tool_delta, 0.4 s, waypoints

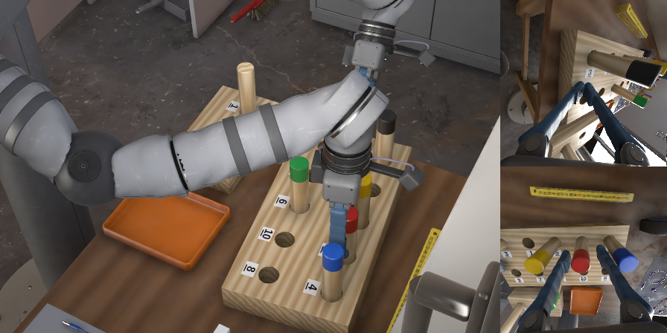R 86 957 751, -1 100 1, -24 0 -97, 54. L 127 1008 998, -25 75 -62, -27 -67 -69, 0. Camera 1073, -4 73 68, 100 5 0

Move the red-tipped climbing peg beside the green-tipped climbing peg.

R508499516499502500460 L500497504500500500500
